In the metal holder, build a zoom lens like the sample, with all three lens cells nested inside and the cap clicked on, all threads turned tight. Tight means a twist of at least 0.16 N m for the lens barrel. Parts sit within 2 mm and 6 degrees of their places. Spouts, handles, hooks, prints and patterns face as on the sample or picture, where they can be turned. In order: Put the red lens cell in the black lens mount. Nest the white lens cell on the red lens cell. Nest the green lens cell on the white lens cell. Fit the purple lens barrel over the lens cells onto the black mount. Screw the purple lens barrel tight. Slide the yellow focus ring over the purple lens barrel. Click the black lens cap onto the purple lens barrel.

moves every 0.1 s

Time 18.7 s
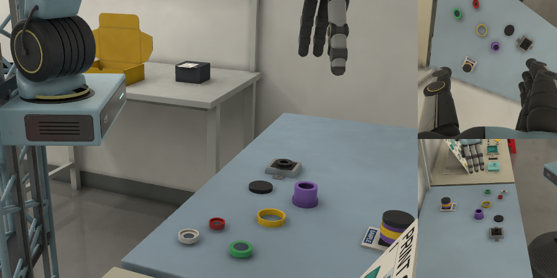C519 R560544498500600500501500600152t500408676i530590678m500590678r470590678e455430516

hold
Ri500503499r500503499
Ri500513494r500513494
Ri500520490r500520490
Ri500527483r500527483
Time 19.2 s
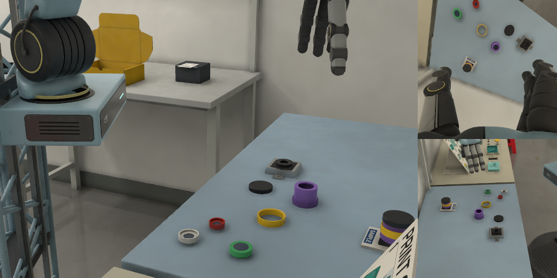C519 R560544498500600500501500600152t500408676i530602673m500590678r470602673e455430516

Ri500521485r500521485
Ri500514489r500514489
Ri500507494r500507494
hold
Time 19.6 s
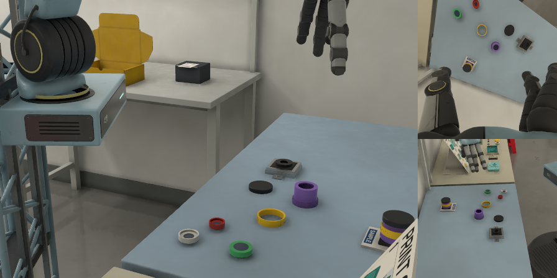C519 R560544498500600500501500600152t500407676i530624657m500590678r470624657e455430516

hold
R497504499t500504500m500497500
R492509497t500507500m500493500
R485517495500499500500t500510500m500490500
R479524494t500510499m500490499
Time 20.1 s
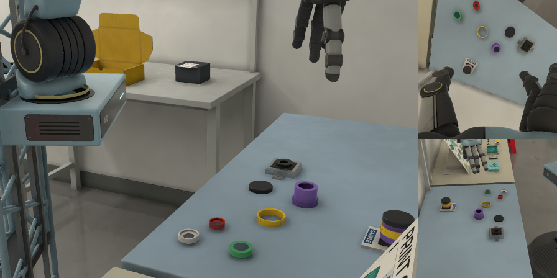C519 R557548497500600500501500600144t500415676i530625657m500583679r470625657e454429516

R475529492501499500500t500509499m500490499
R472532491501499500500t500508500m500490500
R471534490t500507500m500490500
R471535491500499500500t500506500m500489500
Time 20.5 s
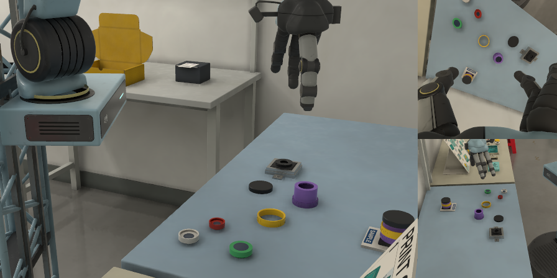C519 R545562494500600501499499600121t500425676i530625657m500570678r470625657e452429516

R471534491500498500500t500507500m500489500
R470534491t500507500m500489500
R470534491500499500500t500508499m500489500
R470535491t500509499m500489500
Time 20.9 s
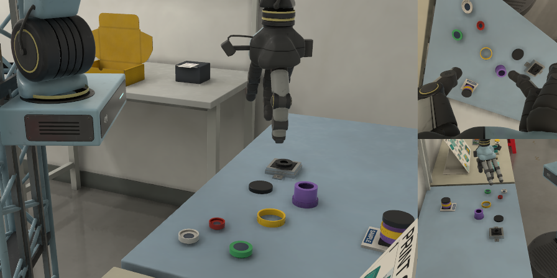C519 R534574491500600501497499600103t500431676i530625657m500558678r470625657e451429513

R471535490500499500500t500509500m500489500
R471534490t500509500m500489500
R471534491501499500500t500509500m500488500
R472535491501499500500t500509500m500488500
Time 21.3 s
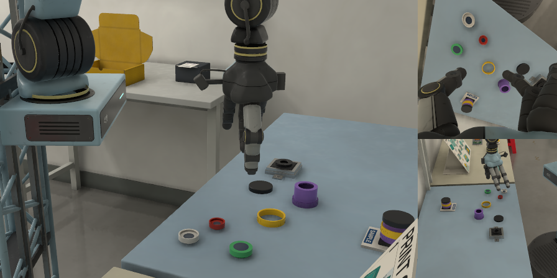C519 R521591487500600502496498600076t500443676i530625657m500542678r470625657e454431508

R473537491500498500500t500509500m500495500
R475537492t500510500m500495500
R479536494500499500500t500511500m500496500
R484534495500499500500t500512500
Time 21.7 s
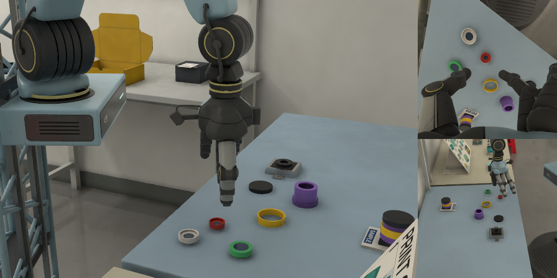C519 R510607483500600502494498600057t500454676i530625657m500535678r470625657e460435499

R490528497500499500500t500507500m500499500
R495521499500499500500t500506499i500497502m500489498r500497502
R498512500t500501500i500501500m500499500r500501500
R499506500t500504500i500501499m500502500r500501499
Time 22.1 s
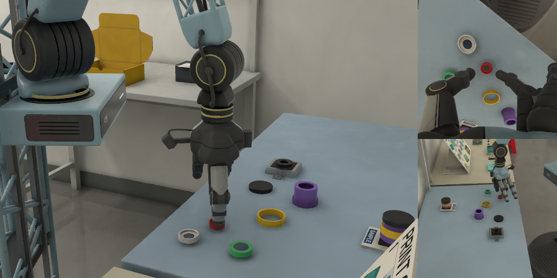C519 R507616482500600503492497600044t500461676i530623658m500529677r470623658e467440494

Rm500505501
hold
hold
Rt500501500
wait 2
R501505500
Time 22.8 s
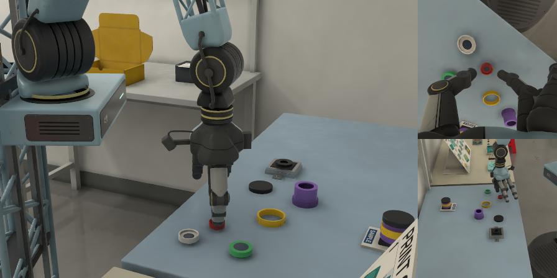C519 R507617482500600502492498600045t500464676i530625657m500533678r470625657e467440494

R501511499t500501500m500498500
R501513499t500505500m500495500
R500510500m500495500
R500507500t500505500m500495500
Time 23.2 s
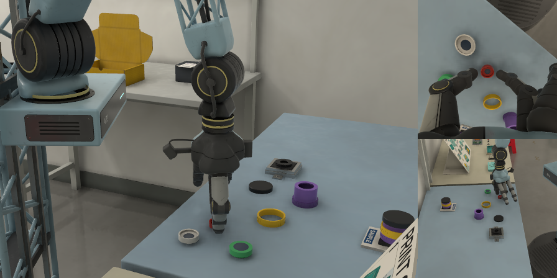C519 R508621482500600503492497600038t500468676i530625657m500529678r470625657e472443492

R500505500t500505500m500495500
Rt500504500m500495500
Rt500504500m500495500
R500500501t500501500m500499500
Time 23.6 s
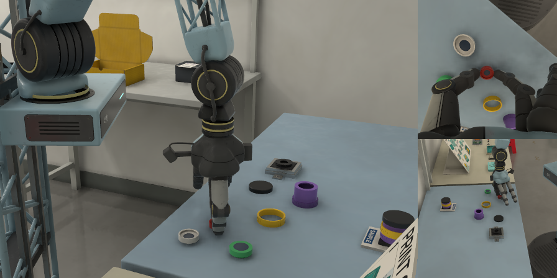C519 R508622482500600502492498600029t500472676i530625657m500524678r470625657e473444491

Rt500502499i500498502m500496498r500498502
R500500500t500503499i500495505m500494498r500495505
Rt500504499i500493506m500494498r500493506
R500498500i500492506r500492506
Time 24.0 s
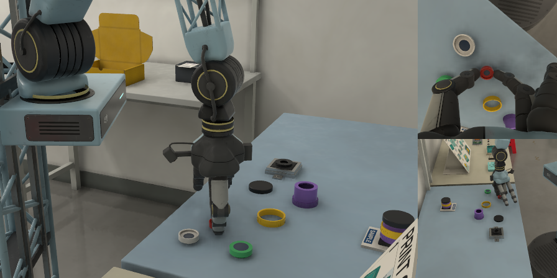C519 R508622482500600502492498600027t500472676i530621661m500523678r470621661e473444491

R501489501500498500500i500493506r500493506
R502479505500497500500i500492506r500492506
R509473517500497500500
R517473531500496500500i500499501r500499501
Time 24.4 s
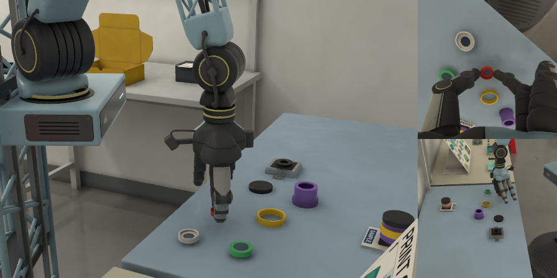C519 R509615485500600502489498599027t500472676i530609670m500523678r470609670e467439496

R525480542500496500500
R528489548501496500500
R529496550501496501500
R529499550501496500500
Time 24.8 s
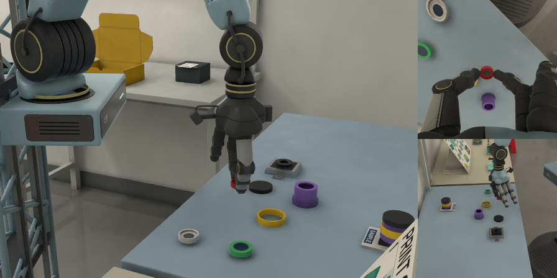C519 R521609504499600502483498599027t500472676i530612667m500523678r470612667e470437507

R529500551500496500500
R528501551500496500500
R529501551501495500500
R528500550501495500500
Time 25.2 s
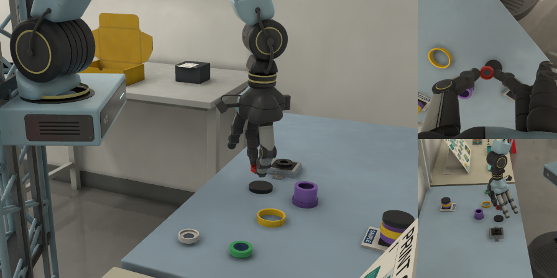C519 R533609525499600502477498597027t500472676i530613667m500523678r470613667e479439516

R529500549501496499500
R529500550501496499500
R527503548501496500500
R525504544500496500500
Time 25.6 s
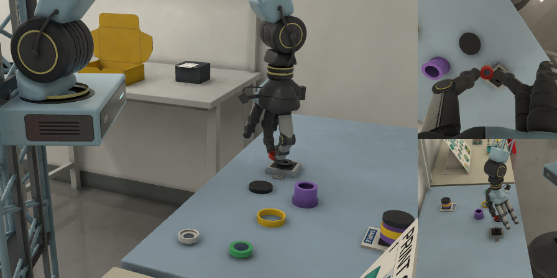C519 R545610546499600502471497596027t500472676i530613667m500523678r470613667e487443524

R519507533500496499500
R512507522501496499500
R506506510
R503504504
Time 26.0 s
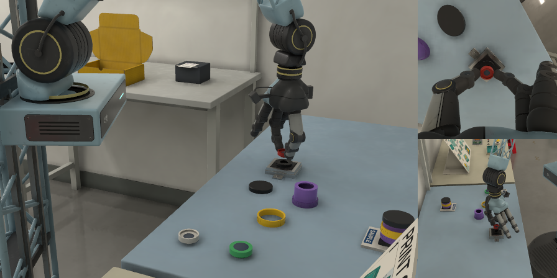C519 R551612556499600502467497594027t500472676i530613667m500523678r470613667e494447529

R500503502
R500502500
hold
hold
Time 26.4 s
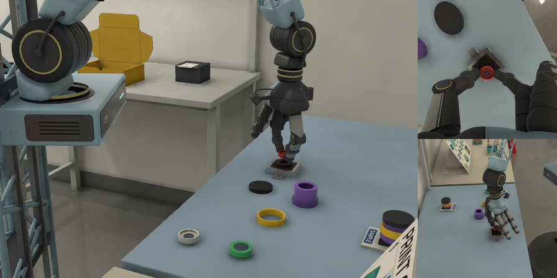C519 R552613556499600503467497594027t500472676i530613667m500523678r470613667e494448529

hold
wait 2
R500502500498500499500
R500505500497500499500
R499506501
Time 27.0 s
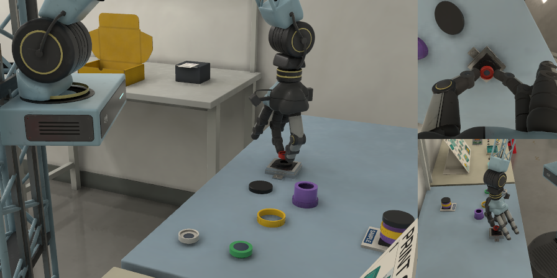C519 R552614556500600501467499594027t500472676i530613667m500523678r470613667e495448531

R500505500
R500504499
R500505500
R499505500
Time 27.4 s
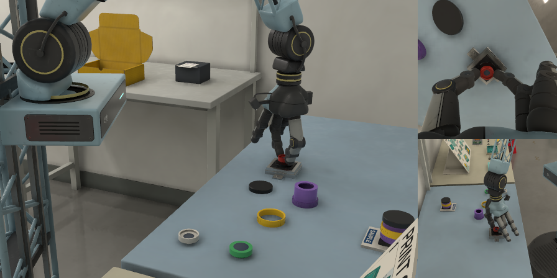C519 R552616556500600500467500594027t500472676i530613667m500523678r470613667e496449532

R500504500t500503499m500496499
Rt500501500i500501500m500499500r500501500
R500500500t500499500m500501500
hold
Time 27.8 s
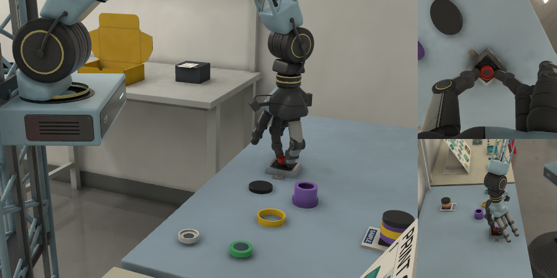C519 R552617556500600500467500594029t500472676i530612667m500524678r470612667e497449532

Rt500499500m500501500
Rt500499500i500499501m500501500r500499501
Rt500496500m500503500
Rt500493500i500503497m500507500r500504497
Rt500494500i500508494m500507500r500508494
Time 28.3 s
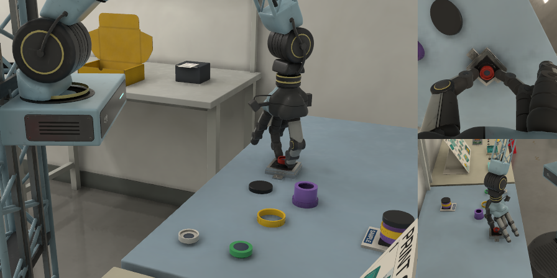C519 R552617556500600500467500594036t500468676i530612667m500528678r470613667e497449532

Rt500497500i500510492
R500499500t500501500i500508493m500501500r500507494
R499492499500499500500t500497500i500505496m500504500
R497484496500498500500t500496500m500504500r500505496
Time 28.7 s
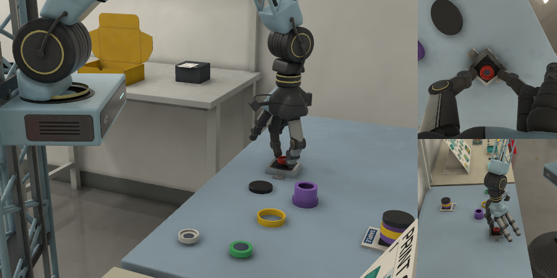C519 R552616556500600500466500594044t500465676i530622659m500533678r470620661e496449532

R489481483500497500500i500502498m500504500r500505496
R481484469500497500500r500503497
R474491459500497500500
R471495455500497500500r500502498
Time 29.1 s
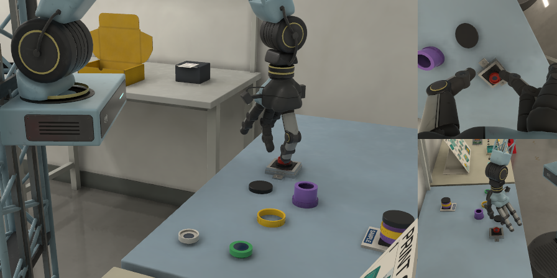C519 R544610545500600500462500593051t500462676i530624657m500536678r470622659e487443525

R470498454500497500500r500504496e478489479
R470499453500497501500e479491479
R470500453500497501500e480493478
R470500453500496501500e480493477
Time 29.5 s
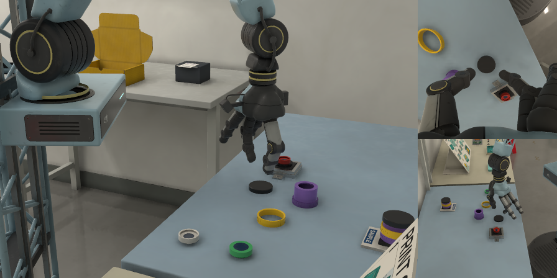C519 R531610526500600501458499591051t500462676i530624657m500537678r470622659e477439516

R470500454500496500500
R471500454500497500500
R470500454500497501500
R470499454500497501500
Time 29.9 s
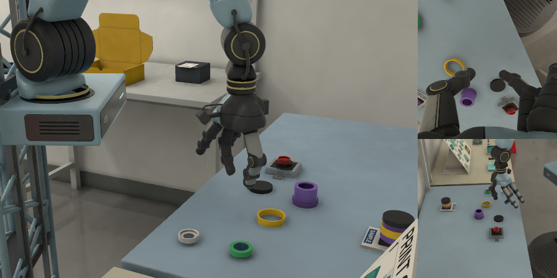C519 R519610507500600502453498588051t500462676i530624657m500537678r470622659e468436505

R470500454500497501500
R470500454499497500500
R470501454499497500500
R471501454499497501500
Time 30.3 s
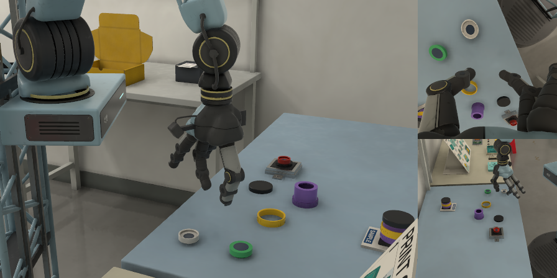C519 R506610488500600502449498586051t500462676i530624657m500537678r470622659e458436496

R472505456500497501500
R475510460500497501500
R482513471500497500500
R490515484499497500500
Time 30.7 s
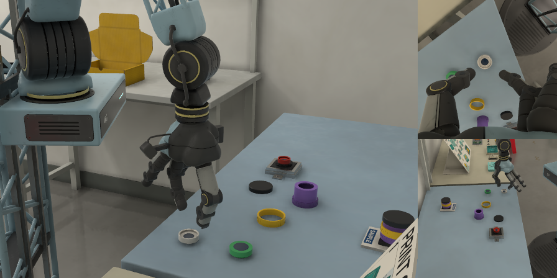C519 R495613471499600503445497583051t500462676i530624657m500537678r470622659e453438485

R496511494
R499505498
hold
hold
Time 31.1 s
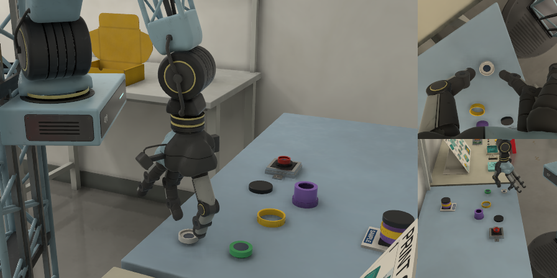C519 R494616470499600502443498582051t500462676i530624657m500537678r470622659e455440483

hold
hold
hold
R500506500
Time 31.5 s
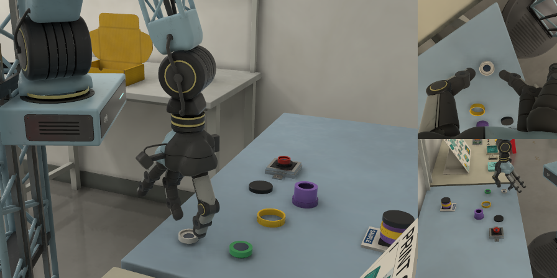C519 R494616470499600502443498582051t500462676i530624657m500537678r470622659e455440483

R500512500t500502500m500498500r500503497
R500514500t500505500m500495500
R500512500
R500508500t500505500m500495500r500503497
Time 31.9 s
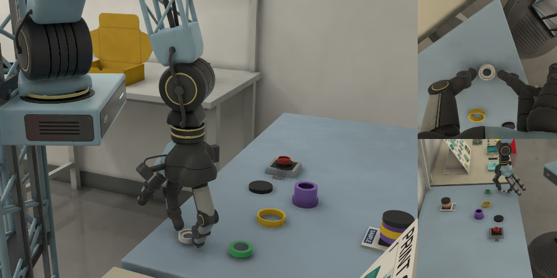C519 R494622470499600502443498582043t500465676i530624657m500532678r470621660e460443481

R501505501t500505500m500495500
Rt500505500m500495500
Rt500505500m500495500
Rt500501500m500499500
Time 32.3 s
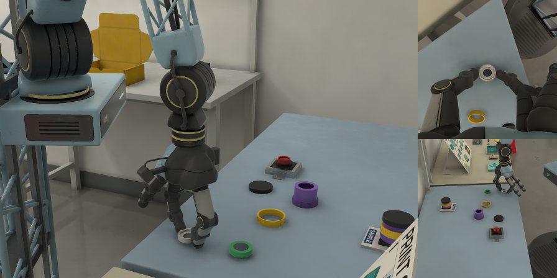C519 R494623470499600502443498582035t500470676i530624657m500529678r470621661e461444480

Rt500503499i500497503m500495498r500502498
Ri500493506m500493498r500499501
Rt500504499i500493506m500493498r500497502
R500499500i500492506r500497503
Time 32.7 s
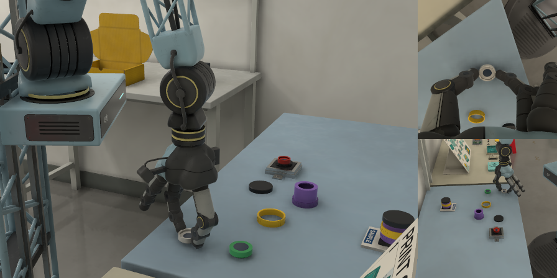C519 R494623470499600502443498582034t500470676i530618662m500528678r470617663e461444480

R500490500500499500500i500492506r500497503
R502479503500498500500i500492506r500494504
R507470512500497500500i500493505r500496503
R515468523500496501500r500499501e483482529
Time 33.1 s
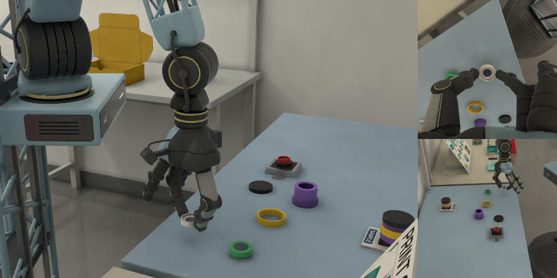C519 R496613473499600501441498581034t500470676i530609669m500528678r470609669e455439485

R523474535501496501500e495486530
R528484543501497500500
R530493546501497500500
R530498547501497500500
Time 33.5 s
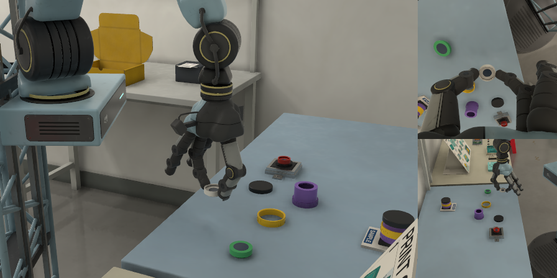C519 R506607488498600502437498578034t500470676i530608670m500528678r470613667e457435497

R530500547501496500500
R530501547501496500500
R530500547500497500500
R531500547500497499500
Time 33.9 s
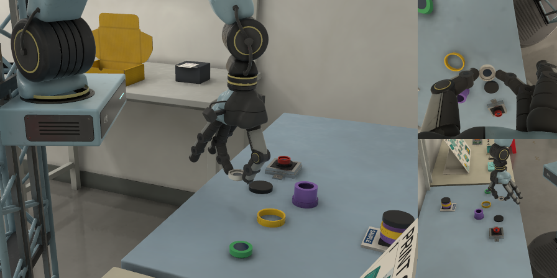C519 R521607510497600501433497574034t500470676i530608670m500528678r470613667e466436504

R530500548501496499500
R530500547501496500500
R530500546501497500500
R530500547501497500500
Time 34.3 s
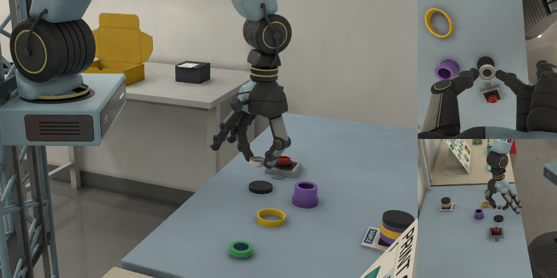C519 R534607530497600501430497571034t500470676i530608670m500528678r470613667e476439511

R530501547501496499500
R530501546500496499500
R528503544500497500500
R526504540501497500500
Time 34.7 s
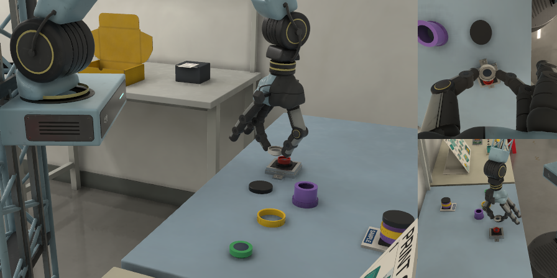C519 R545608546497600501426497568034t500470676i530608670m500528678r470613667e487444518

R520506530501497499500
R513507520500497499500
R506506510
R503505504
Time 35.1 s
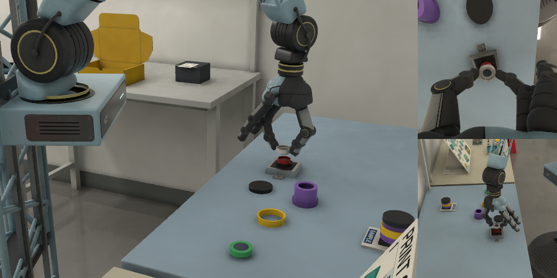C519 R551611556497600501424497565034t500470676i530608670m500528678r470613667e494448522

hold
R500501500
hold
hold
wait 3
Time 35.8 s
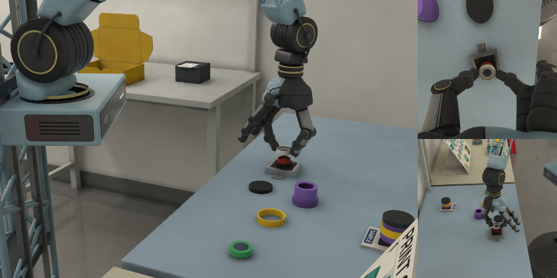C519 R552611556498600501424498565034t500470676i530608670m500528678r470613667e494448522

R500502500
R501505500
R501506500
R500505500
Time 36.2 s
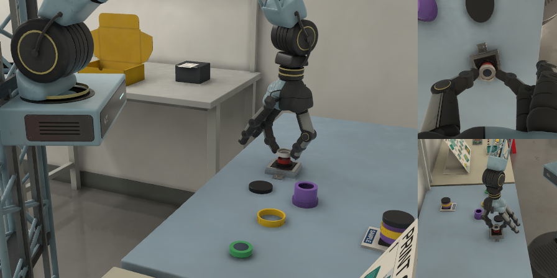C519 R552613556498600501424497565034t500470676i530608670m500528678r470613667e496449522

R499504500
R499505500
R500505500
R500504500m500496499
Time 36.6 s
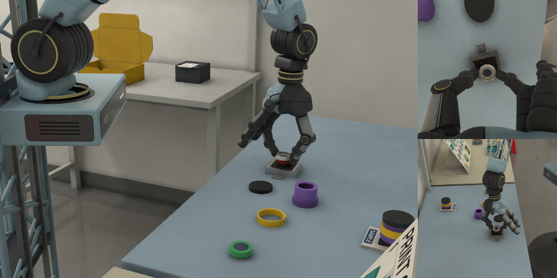C519 R552615556498600501424497565034t500470676i530608670m500528678r470613667e497450522

Rt500501500m500499500
R500500500t500499500m500501500r500501500
hold
Rt500499500m500501500
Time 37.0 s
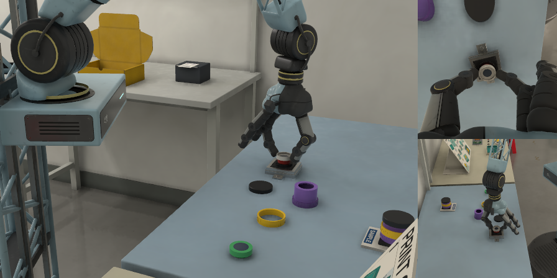C519 R552615556498600501424498565037t500469676i530608670m500529678r470613667e497451523

Rt500498500m500501500
Rt500496500m500503500r500499501
Rt500493500i500505496m500506500r500504498
Ri500511492m500506500r500507494
Ri500513490r500508494
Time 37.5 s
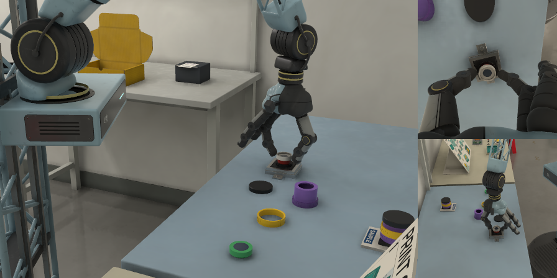C519 R552615556498600501424498565048t500463676i530612667m500534678r470616665e497451523

R500499500t500500499i500511492m500501500r500505496
R499493499500499500500t500498500i500507495m500503500r500505496
R499484496500498500500i500504497r500505496
R494480483500497500500m500502500r500505496
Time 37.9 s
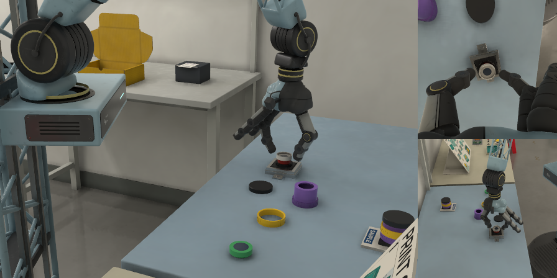C519 R552612556498600501423498564052t500461676i530624658m500537678r470621661e495449522

R489484466500497500500
R485490454501497500500
R484495448501497500500
R483498447500497500500r500501499
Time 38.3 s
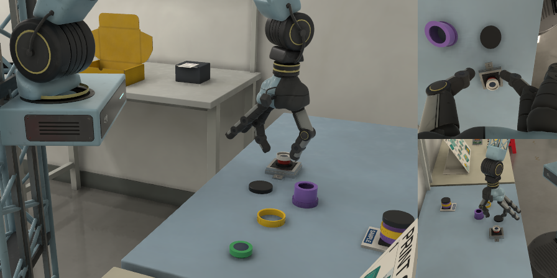C519 R546607539498600502420497560054t500461676i530624657m500538678r470624657e485444511

R482499447499497500500
R482500447499496500500
R482500447500496501500e482496478
R483500447500497501500e482497478
